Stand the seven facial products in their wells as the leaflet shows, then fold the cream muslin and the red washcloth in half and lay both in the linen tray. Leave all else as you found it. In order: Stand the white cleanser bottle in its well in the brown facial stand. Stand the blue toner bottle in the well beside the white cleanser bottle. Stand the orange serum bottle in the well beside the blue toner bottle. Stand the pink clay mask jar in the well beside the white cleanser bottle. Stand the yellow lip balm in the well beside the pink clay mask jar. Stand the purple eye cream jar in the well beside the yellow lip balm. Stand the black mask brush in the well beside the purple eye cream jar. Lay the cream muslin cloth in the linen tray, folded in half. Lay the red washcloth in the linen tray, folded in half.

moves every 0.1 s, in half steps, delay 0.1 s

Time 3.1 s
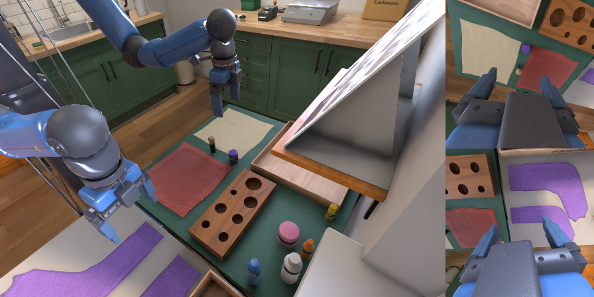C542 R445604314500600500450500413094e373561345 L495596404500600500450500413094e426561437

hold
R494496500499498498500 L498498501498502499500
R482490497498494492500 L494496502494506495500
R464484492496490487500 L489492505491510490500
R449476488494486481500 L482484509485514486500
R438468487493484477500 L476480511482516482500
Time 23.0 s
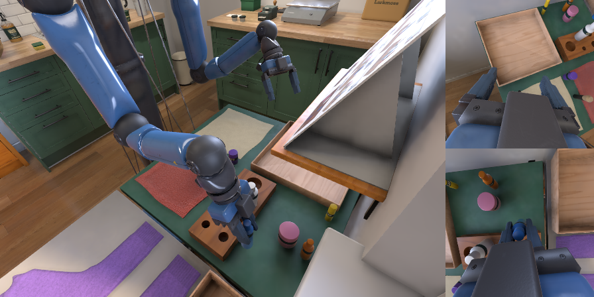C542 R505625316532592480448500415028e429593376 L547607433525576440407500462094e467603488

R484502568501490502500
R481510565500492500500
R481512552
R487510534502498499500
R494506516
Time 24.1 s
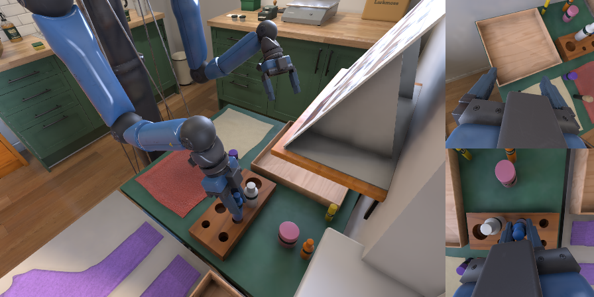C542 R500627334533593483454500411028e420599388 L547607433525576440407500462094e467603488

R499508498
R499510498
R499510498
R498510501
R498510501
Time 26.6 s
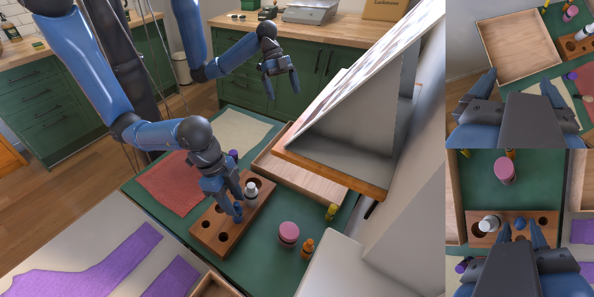C542 R498626334533593483454500411040e418600389 L547607433525576440407500462094e467603488

R525472491499496498500
R542480481498494495500
R553490468496490491500
R559502454494488487497
R561518440494486485500
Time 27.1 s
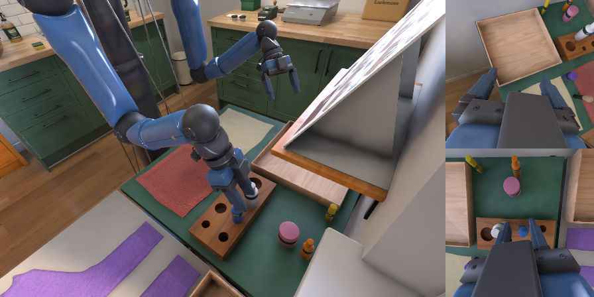C542 R507619330538591483458500409040e425597384 L547607433525576440408500462094e467603488

R561528431494484485500
R561528440494486487500
R563522455496492491500
R569516469498496495500
R576510484
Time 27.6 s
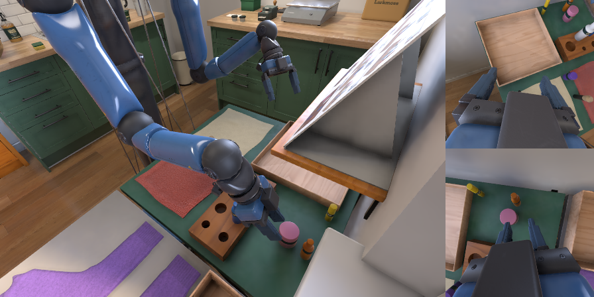C542 R524625315549586484469500405037e434590374 L547607433525576440408500462094e467603488

R563506494
R543502498
R522500499
hold
hold
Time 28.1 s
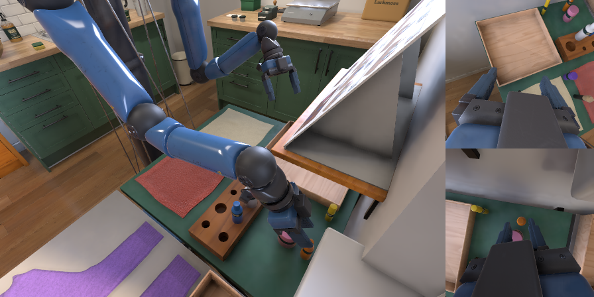C542 R539627312550585484470500405037e445582369 L547607433525576440408500462094e467603488

hold
hold
R504512498
R505526498
R509536496
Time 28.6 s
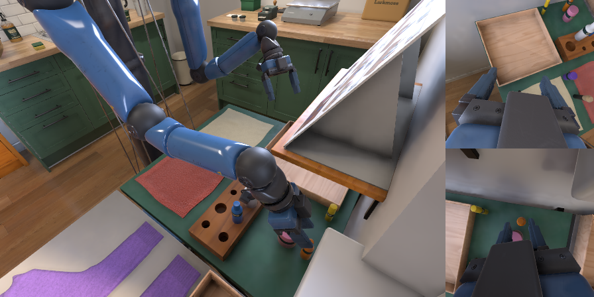C542 R539628312550585484470500405037e445581369 L547607433525576440407500462094e467603488

R511542495
R512542497
R510538498500500500480
R507532497
R505526498
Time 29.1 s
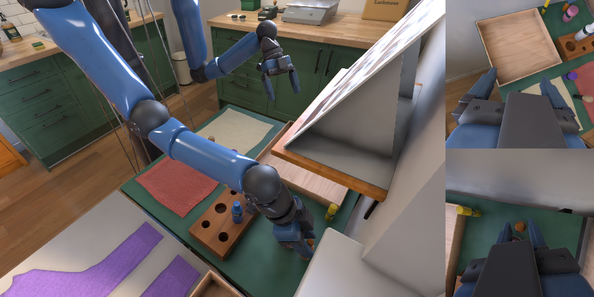C542 R542639311550585484470500405037e448578367 L547607433525576440407500462094e467603488

R504512498
hold
hold
hold
hold
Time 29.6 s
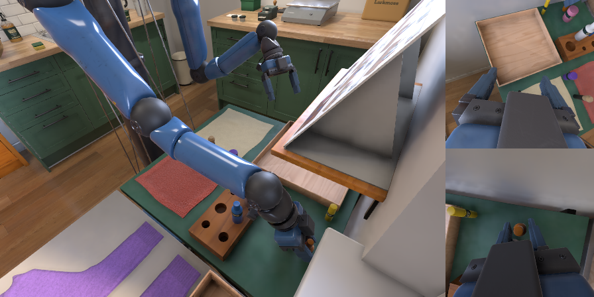C542 R542642311550585484470500405037e449576366 L547607433525576440407500462094e467603488

hold
hold
R491492491
R480484480
R462478473
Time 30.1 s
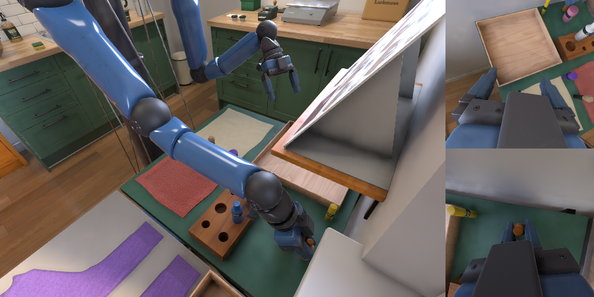C542 R542642310550585484470500405024e449577366 L547607433525576440407500462094e467603488

R447472469
R437470476500502500500
R428470486
R423472504500506500500
R419474519500508500500
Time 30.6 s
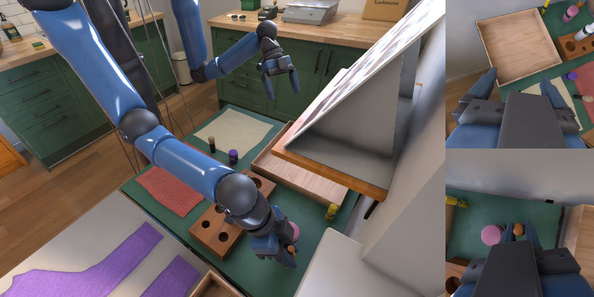C542 R527634304550585484469500405024e438585367 L547607433525576440407500462094e467603488

R416478533500508500500
R416482542500510500500
R418486547500512500500
R423492549500510500500
R434500543500510500500
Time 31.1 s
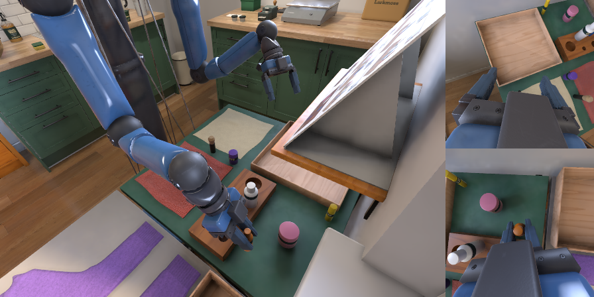C542 R504628313549585479461500408024e420597380 L547607433525576440407500462094e467603488

R447508534501510502500
R468514521501506502500
R483518510500504500500
R493512503
hold
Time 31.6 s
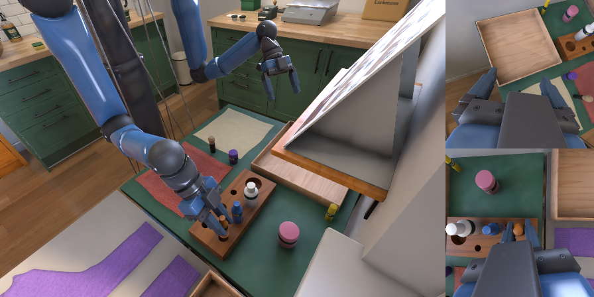C542 R491631321547585476454500411024e410602391 L547607433525576440407500462094e467603488

hold
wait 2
R498500501
R496504502498500496500
R493504503498500495500
R493506503498500496500
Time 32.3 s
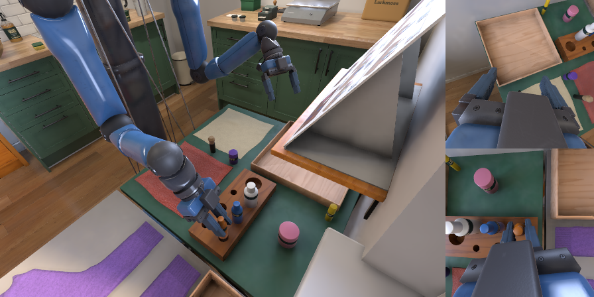C542 R491632321548584475454500411024e409602391 L547607433525576440407500462094e467603488

R496508502
R500512500499500498500
R500512500
R500510500
R498512501
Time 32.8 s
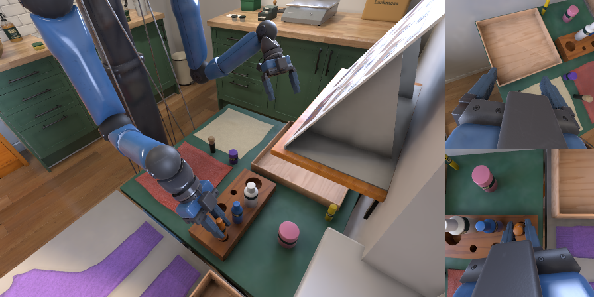C542 R490634321550583474454500411024e407602393 L547607433525576440407500462094e467603488

R498516501
R500500500
hold
hold
hold
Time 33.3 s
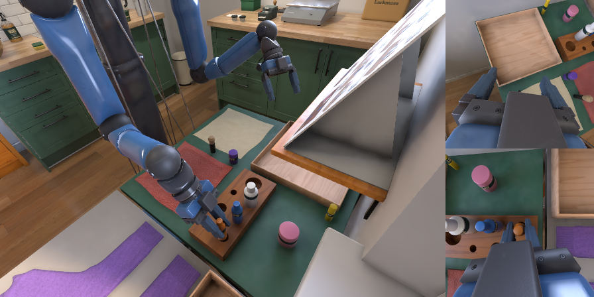C542 R490634321550583474454500411024e407602393 L547607433525576440407500462094e467603488

hold
hold
hold
R503498501
R504498500
R504502498
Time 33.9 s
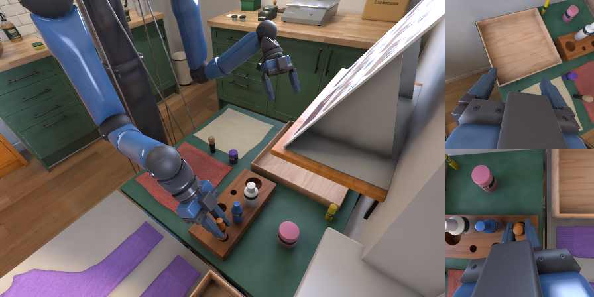C542 R490634321550583474454500411024e407602393 L547607433525576440407500462094e467603488

R502508499
R500510500
R498512501
R498510501
R500510500
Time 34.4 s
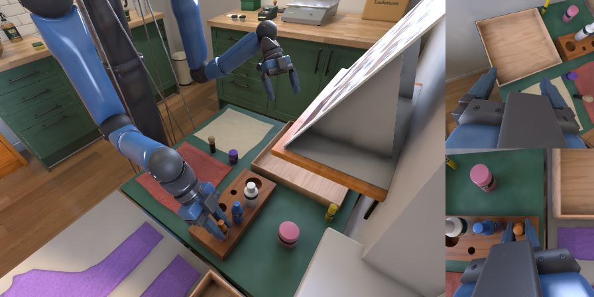C542 R491636321550583474454500411024e407602393 L547607433525576440407500462094e467603488

R501510502
R501510502
R498510501
R498512501500500500512
hold
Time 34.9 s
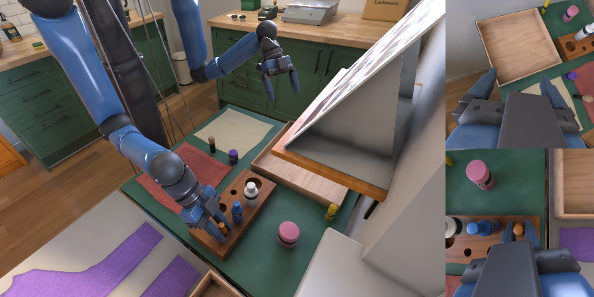C542 R491639321550583474454500411024e407602394 L547607433525576440407500462094e467603488

hold
hold
R500500500
hold
hold
hold
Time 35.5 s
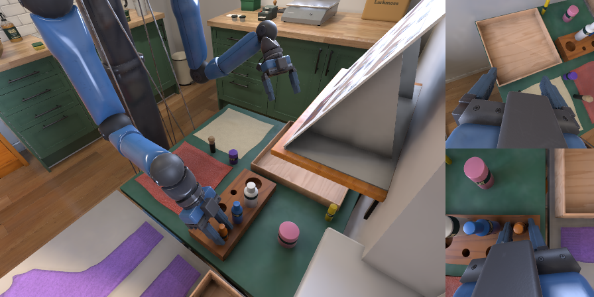C542 R491640321550583474454500411036e407602394 L547607433525576440407500462094e467603488

hold
hold
R499498498
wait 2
R495484502
R490464507
R486448508
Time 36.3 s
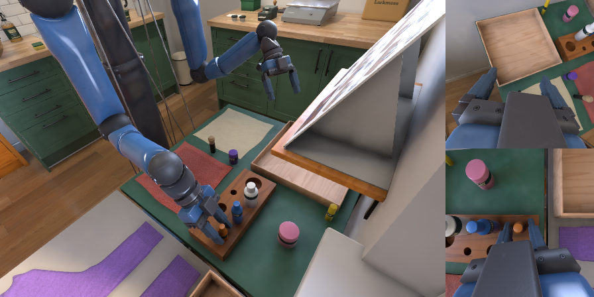C542 R490638321550583474454500411036e407602394 L547607433525576440407500462094e467603488

R485442506
R492448501
R503458497500498500508
R520464487502494504500
R537468479502488505516
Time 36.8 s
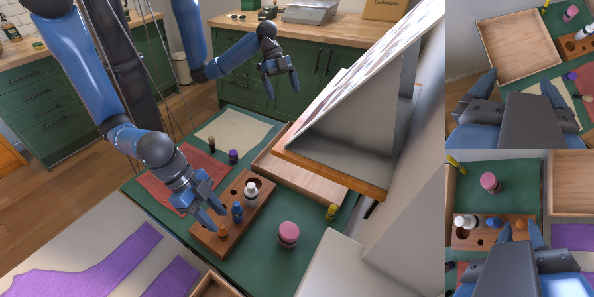C542 R488624322550583474455500411036e407602393 L547607433525576440407500462094e467603488

R552476479503482507500
R562488486502478510522
R573502496502474510500
R580514508502470510509
R586528517503470512500
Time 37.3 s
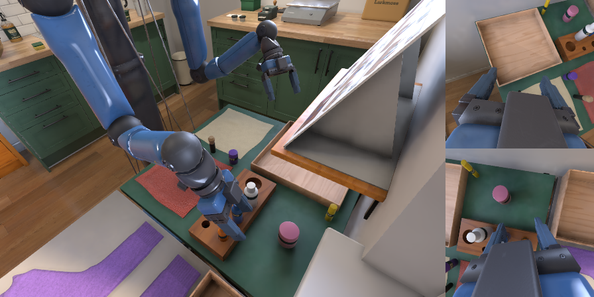C542 R505621318547587487474499403069e422597380 L547607433525576440408500462094e467603488

R590538519503470512500
R586542517502472510500
R577540512501476508500
R555530506501482506500
R531520501500488504500
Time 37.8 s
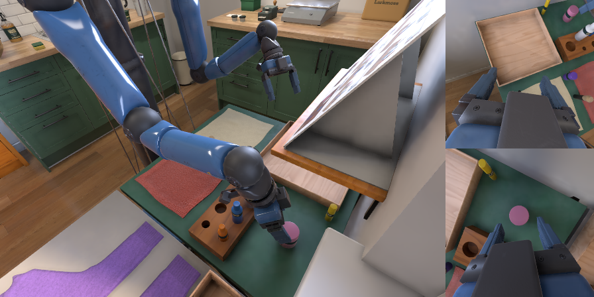C542 R528631322539592500500500400072e440585371 L547607433525576441408500462094e467603488

R513510499499494503500
hold
hold
hold
hold
R502510499
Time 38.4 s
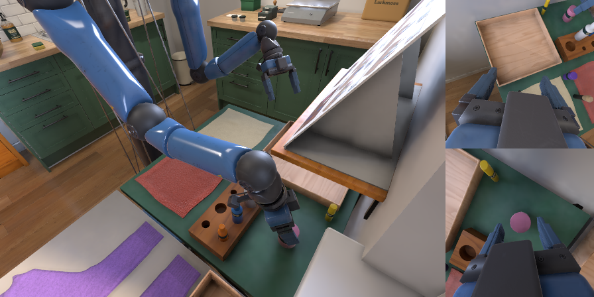C542 R531633322537593501504500400072e445581369 L547607433525576440407500462094e467603488

R504520500
R506528499
R506532499500500500470
R505530502
R503522501
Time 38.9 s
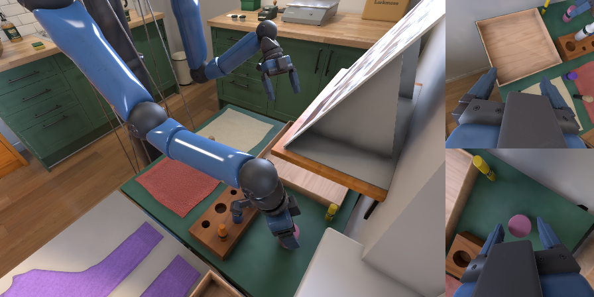C542 R532639322537593501504500400072e446580368 L547607433525576440407500462094e467603488

R501510502
R500502500
hold
hold
hold
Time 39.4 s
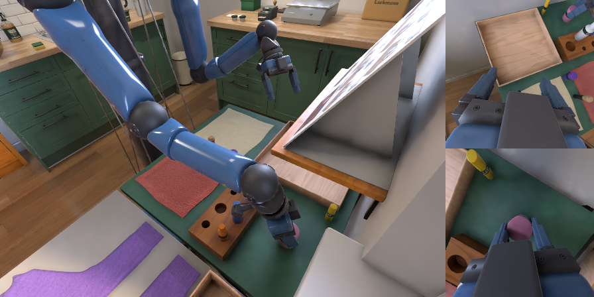C542 R533643322537593502504500400049e447580368 L547607433525576440407500462094e467603488

R500500500500500500492
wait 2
R495488502500504500500
R489476505500510500500
R476476515500518500500
R465480529500524500500
R463484545500528500500
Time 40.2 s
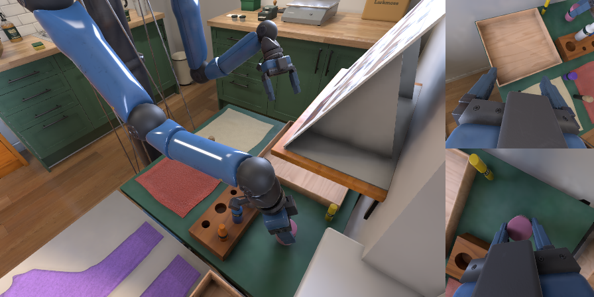C542 R530639323537593499496500400049e443584371 L547607433525577440407500462094e467603488

R470484555500534500500
R483480565500536500500
R493474569500536500500
R504466568500536500500
R508462567500536500500
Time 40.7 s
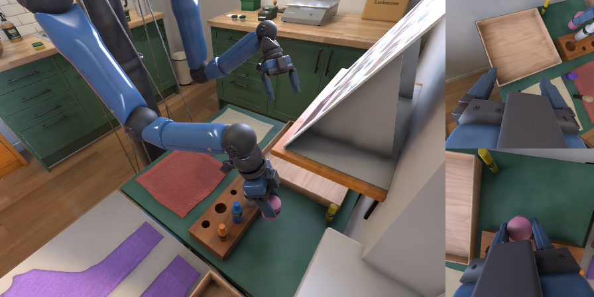C542 R523633339535593487465500406049e434594385 L547607433525576440407500462094e467603488

R506460563502536499500
R503460560502536499500
R493466553500536500500
R484476547500534500500
R472492536501530502500
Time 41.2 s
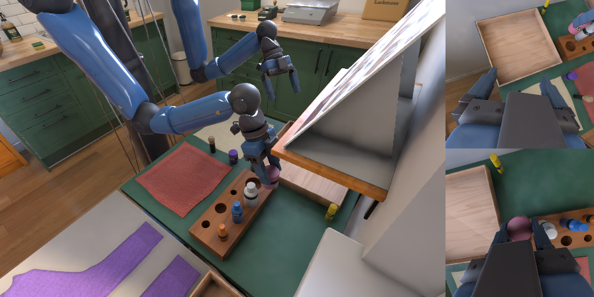C542 R524623356529593475435500424049e435595393 L547607433525576440407500462094e467603488

R466506526501528502500
R464522518500524500500
R465536511500520500500
R476540506500514500500
R488534503500508500500
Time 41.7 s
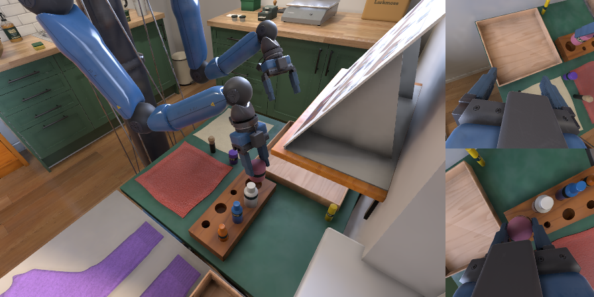C542 R515627363521593469418500443049e429598397 L547607433525576440407500462094e467603488

R496520500500504500500
hold
hold
R498498501
hold
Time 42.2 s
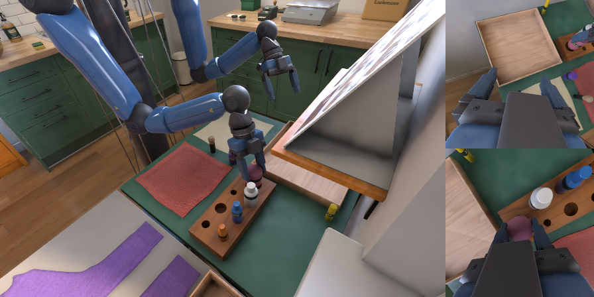C542 R513632363520593468416500447049e426598398 L547607433525576440407500462094e467603488

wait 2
R500500500
R500506500
R501510502
R501510502
R500510500
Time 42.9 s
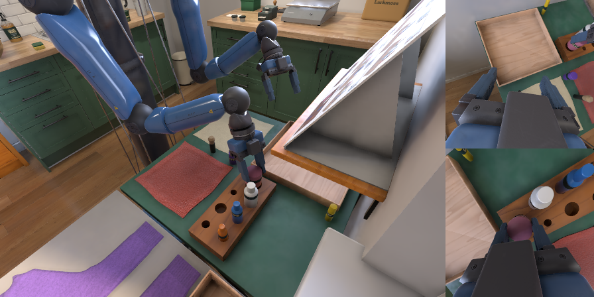C542 R513633363520593468416500446049e426599398 L547607433525576440407500462094e467603488

R500510500
R500510500
R500510500
R498510501
R498510501
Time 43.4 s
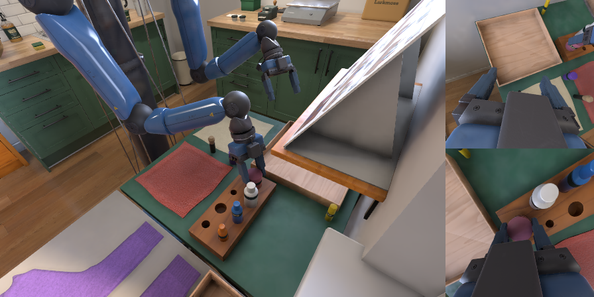C542 R514636363520593468416500446049e426599398 L547607433525576440407500462094e467603488

R500510500
R500508500
R498508501
R498510501
R500512500500500500512
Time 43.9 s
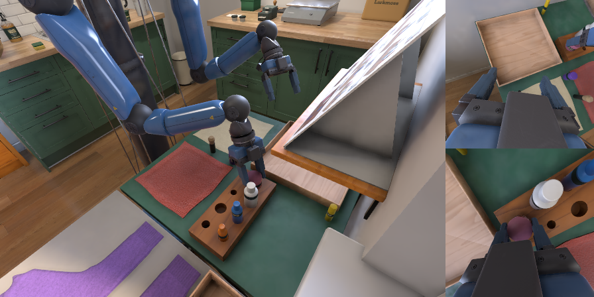C542 R514639363520593468416500446049e425599398 L547607433525576440407500462094e467603488

hold
R500500500
hold
hold
hold
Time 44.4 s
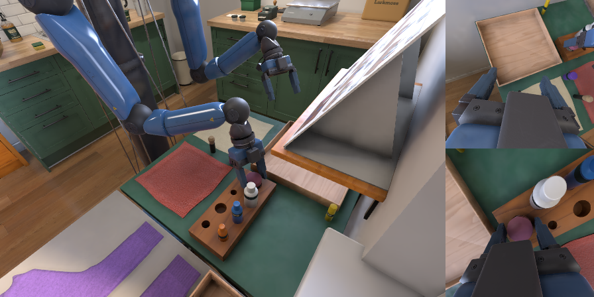C542 R514641363520593468416500446061e425599398 L547607433525576440407500462094e467603488

R497484503
R496468506
R499462507499500498500
R506462508496498495495
R524460514490492491500
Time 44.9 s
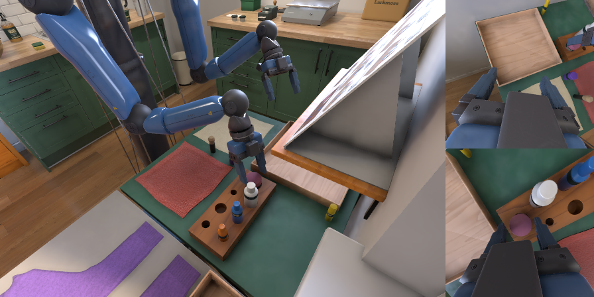C542 R513634365521592468416500446061e425599399 L547607433525576440407500462094e467603488

R540460517486490489491
R552464510485488485500
R561474499482488484496
R567484483482486484500
R572492470481486482495
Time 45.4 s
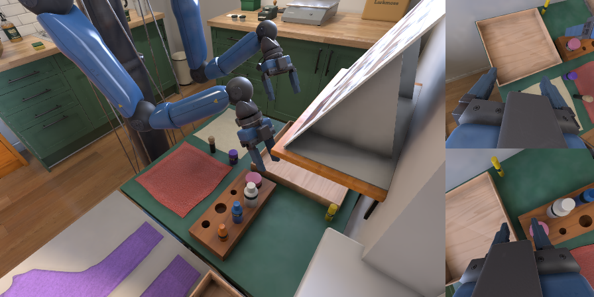C542 R527625366536583458422502437048e428598400 L547607433525576440408500462094e467603488

R577500451480486480500
R579508436478484479496
R577510427478484481500
R574512426481486482500
R569510428484488483500
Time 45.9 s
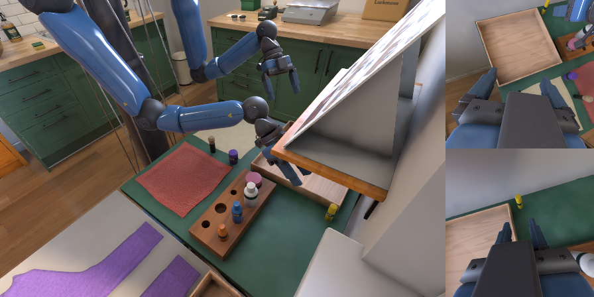C542 R548626351556566450432502427039e436594397 L547607433525576440408500462094e467603488

R561508436485488485500
R543504455488490488500
R525504473491494491500
R510502487
R500500496499498498500
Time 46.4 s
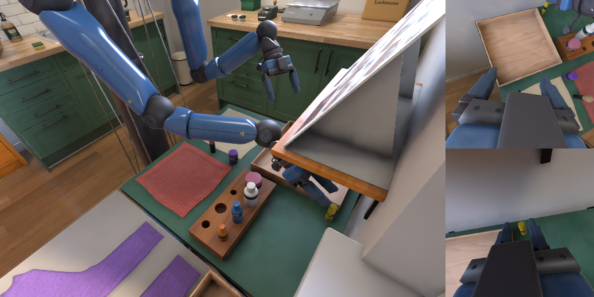C542 R561628338567554448438500421039e445589391 L547607433525576440408500462094e467603488

hold
R500500500
hold
hold
hold
R505510496
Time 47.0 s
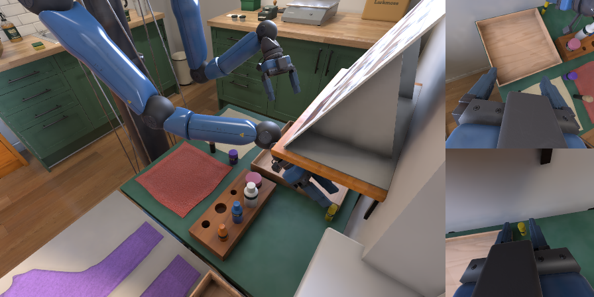C542 R561628338567553449439500421039e445589390 L547607433525576440407500462094e467603488

R511522491
R516532486
R518536486500500500470
R515532489
R510524493
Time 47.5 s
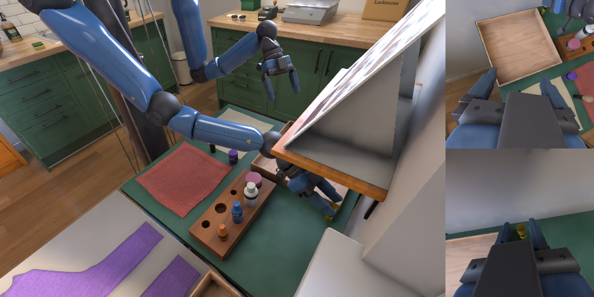C542 R565636335567553449439500421039e450584388 L547607433525576440408500462094e467603488

R505514496
hold
hold
hold
hold
R497484503
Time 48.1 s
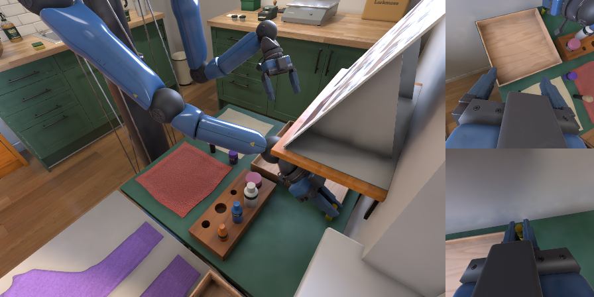C542 R566638334567553449439500421017e454581387 L547607433525576440407500462094e467603488

R491468509
R478462519500498500500
R465460529
R446462541499496498500
R432464550
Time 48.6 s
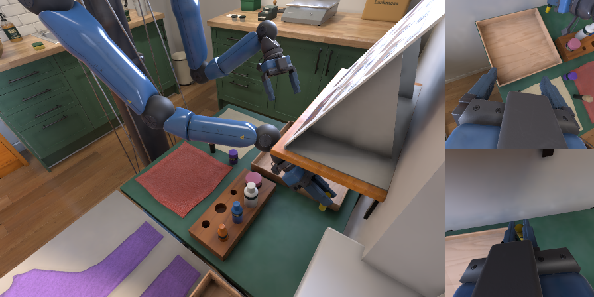C542 R560629339568553450440500420017e445588390 L547607433525576440407500462094e467603488

R422470552498496501500
R417472550498496501500
R413476545500496500500
R410476540500494500500
R408478534500494500500
